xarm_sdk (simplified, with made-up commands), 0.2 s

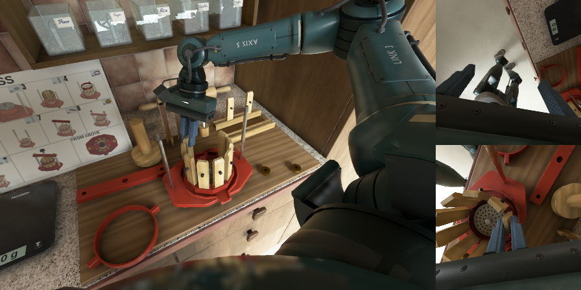R 439 -222 1053, -12 28 -95, 90 44 1, 10. L 282 281 1244, 0 0 -100, 65 -76 0, 110. Base. Head -38 45. Camera 94 -50 1410, 56 -44 -70, -61 -79 0
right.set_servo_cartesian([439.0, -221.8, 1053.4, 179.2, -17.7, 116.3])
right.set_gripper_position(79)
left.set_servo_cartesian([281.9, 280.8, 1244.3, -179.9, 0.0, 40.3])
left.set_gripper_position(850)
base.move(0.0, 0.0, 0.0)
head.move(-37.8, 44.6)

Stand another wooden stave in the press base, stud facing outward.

right.set_servo_cartesian([439.9, -222.2, 1053.4, 179.4, -17.6, 116.3])
right.set_gripper_position(203)
left.set_servo_cartesian([282.0, 280.9, 1244.2, -179.9, 0.0, 40.3])
